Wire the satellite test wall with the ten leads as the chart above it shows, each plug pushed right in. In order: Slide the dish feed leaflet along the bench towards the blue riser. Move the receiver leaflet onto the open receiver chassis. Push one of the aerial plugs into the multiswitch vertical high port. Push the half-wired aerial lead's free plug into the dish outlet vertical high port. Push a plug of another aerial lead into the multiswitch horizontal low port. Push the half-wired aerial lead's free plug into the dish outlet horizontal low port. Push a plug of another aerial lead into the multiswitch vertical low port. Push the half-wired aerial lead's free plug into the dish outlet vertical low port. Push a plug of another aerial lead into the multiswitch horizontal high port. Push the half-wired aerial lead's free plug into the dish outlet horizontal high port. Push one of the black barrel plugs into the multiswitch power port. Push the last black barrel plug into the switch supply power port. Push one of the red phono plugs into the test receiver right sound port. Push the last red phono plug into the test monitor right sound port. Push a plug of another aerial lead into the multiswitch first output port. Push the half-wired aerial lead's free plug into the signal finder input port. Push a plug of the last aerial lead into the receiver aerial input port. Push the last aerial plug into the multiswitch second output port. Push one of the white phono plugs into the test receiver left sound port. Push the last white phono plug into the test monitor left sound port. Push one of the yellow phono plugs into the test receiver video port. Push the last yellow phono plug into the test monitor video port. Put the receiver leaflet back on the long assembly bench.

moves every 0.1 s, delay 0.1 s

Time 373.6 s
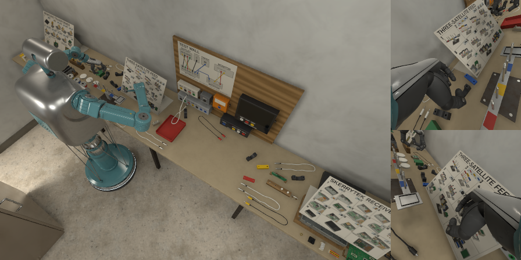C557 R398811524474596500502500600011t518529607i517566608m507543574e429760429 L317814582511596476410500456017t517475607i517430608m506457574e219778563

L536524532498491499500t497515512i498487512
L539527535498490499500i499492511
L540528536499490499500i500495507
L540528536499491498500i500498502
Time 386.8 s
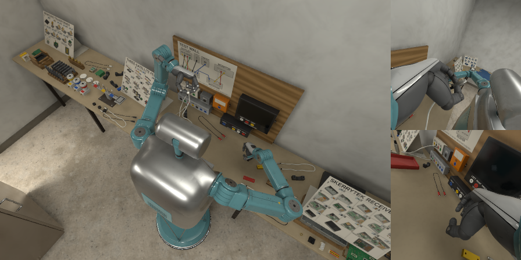C557 R579811404474596501502500600011t518529607i517566608m507543574e610760309 L497688415510550414401500489000t518465606i520444608m507455562e454736464

B500491500
hold
hold
hold
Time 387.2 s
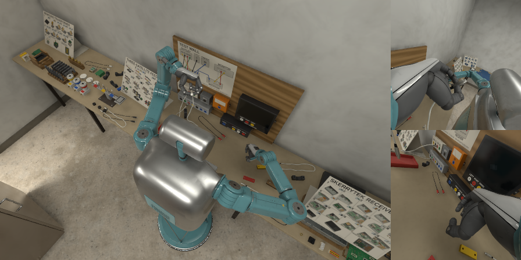C557 R581811403474596501502500600011t518529607i517566608m507543574e612760308 L499688414510550414401500489000t518465606i520444608m507455562e456736462

hold
hold
hold
L500509500
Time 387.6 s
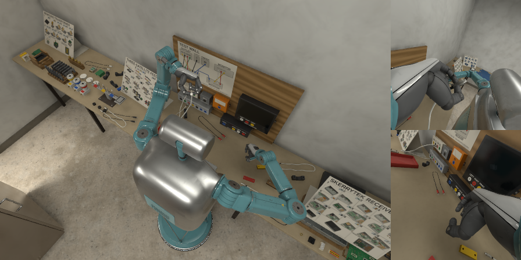C557 R581811403474596501502500600011t518529607i517566608m507543574e611760308 L499688414510550414401500489000t518465606i520444608m507455562e456736463

L500520499t502492497m500500501
L501534499
L502547499
L502555499
